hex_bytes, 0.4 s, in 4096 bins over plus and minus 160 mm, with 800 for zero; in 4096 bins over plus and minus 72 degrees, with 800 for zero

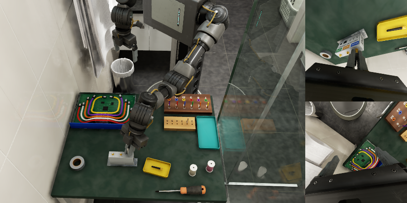R -132 841 988, 0 100 0, 75 0 -66, 110. L -104 987 535, -28 92 -27, 71 1 -71, 8. Camera 1077, 0 77 63, 100 0 0

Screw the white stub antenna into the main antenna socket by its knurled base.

8007FE8008008008010008007F87F2934802AD7FFF
